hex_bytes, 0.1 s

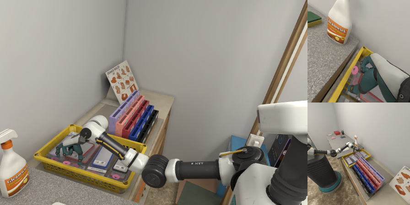R -286 699 712, -5 99 -15, -98 -2 17, 61, tips 19 1 124, 21 42 64, 4 112 124, -10 38 59, -21 38 54. Base. Camera 1650, 6 45 89, 99 -13 0

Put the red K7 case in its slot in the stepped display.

800800800800800800611803821801800800800800800800800800800800800800800800800
